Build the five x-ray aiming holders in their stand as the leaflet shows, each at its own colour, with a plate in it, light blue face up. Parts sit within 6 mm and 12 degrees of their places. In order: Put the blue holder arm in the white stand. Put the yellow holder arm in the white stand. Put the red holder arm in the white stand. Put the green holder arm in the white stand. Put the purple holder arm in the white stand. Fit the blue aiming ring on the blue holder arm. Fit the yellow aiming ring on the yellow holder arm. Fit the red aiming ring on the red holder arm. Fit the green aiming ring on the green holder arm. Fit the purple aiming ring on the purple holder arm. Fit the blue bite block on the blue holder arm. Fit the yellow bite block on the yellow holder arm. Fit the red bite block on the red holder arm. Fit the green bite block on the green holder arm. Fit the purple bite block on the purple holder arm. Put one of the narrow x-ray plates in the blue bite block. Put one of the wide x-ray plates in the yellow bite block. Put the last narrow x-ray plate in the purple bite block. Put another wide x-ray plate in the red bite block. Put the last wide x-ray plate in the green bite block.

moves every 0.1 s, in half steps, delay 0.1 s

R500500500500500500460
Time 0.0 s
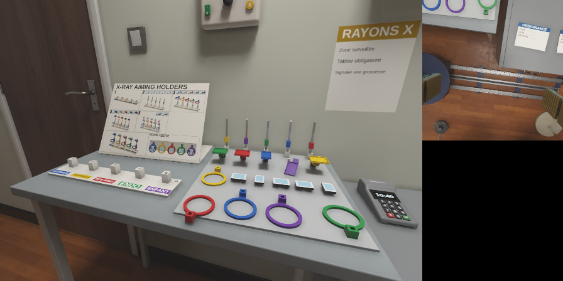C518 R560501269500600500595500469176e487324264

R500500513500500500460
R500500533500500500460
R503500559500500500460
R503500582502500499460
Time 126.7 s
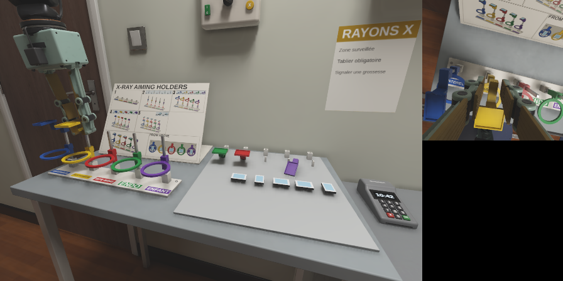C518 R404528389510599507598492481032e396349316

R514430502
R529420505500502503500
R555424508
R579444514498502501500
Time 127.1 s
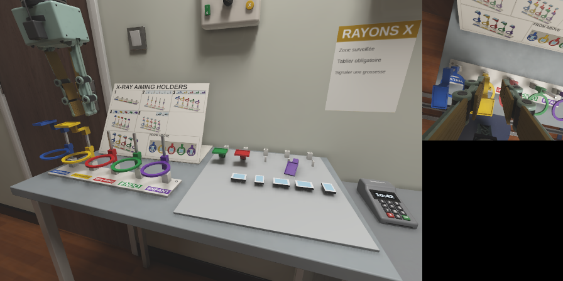C518 R410514390508599508598493480032e399344302

R595476515497502502500
R603502516498504501500
R606524516
R605532515500502497500
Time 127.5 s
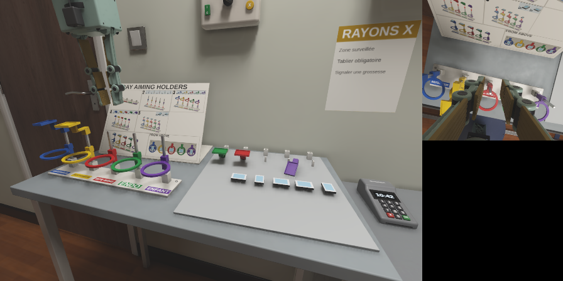C518 R432512393505600506598496479032e408346305

R603536516500502497500
R603534516
R602534514500502497500
R604536513500504497500
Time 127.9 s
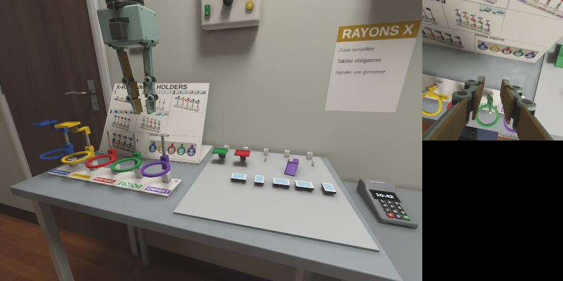C518 R454519396503600506598498478032e420351315

R604538513
R603536516
R603536516500502497500
R602536514
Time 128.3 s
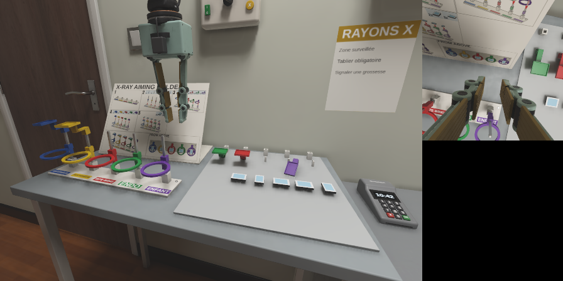C518 R477527399502600506597500476032e435357324

R603536516500502497500
R605536515
R605538515502504496500
R602538514502504496500
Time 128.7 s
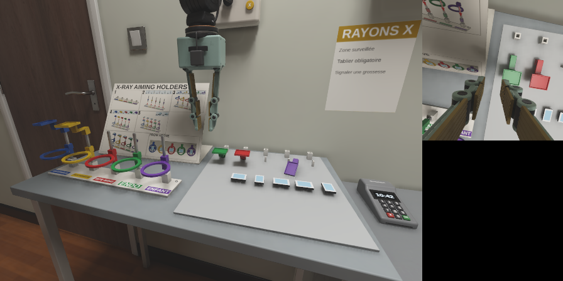C518 R502536402501600505597501475032e450366331

R601540516500502497500
R598542515500502497500
R585544512
R570542509502502496500
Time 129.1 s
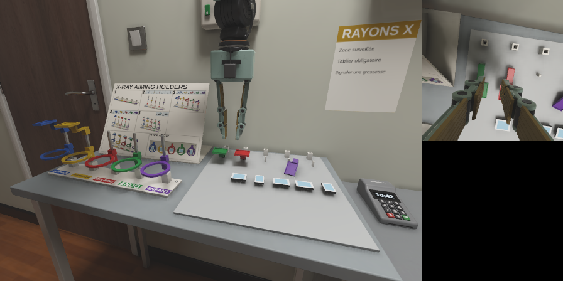C518 R520543405499600504596502474032e465377337

R546534507
R525528503
R508516501
hold
